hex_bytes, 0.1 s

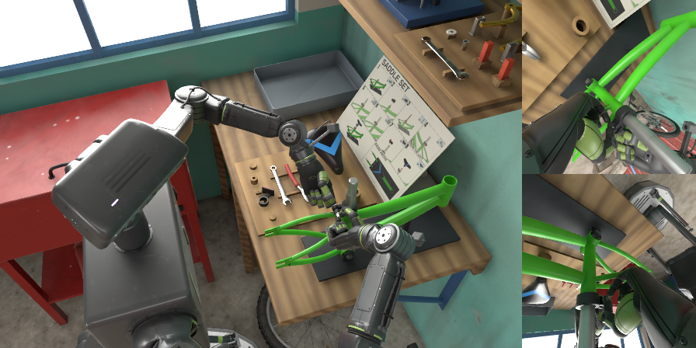R 148 907 643, -33 11 94, -36 90 -23, 1, tips 17 35 107, 19 58 108, 7 44 64, -10 41 58, -21 40 52. L 143 909 667, 29 11 -95, -28 -94 -19, 1, tips 17 -34 107, 18 -58 108, 6 -44 68, -10 -42 60, -21 -40 55. Base. Camera 1898, -4 75 66, 100 5 0

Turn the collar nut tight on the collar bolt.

8017F97FB7FF7E68DDFFF800800800800800800800800800800800800800800800800800800800800800FFF800800800800800800800800800800800800800800800800800800
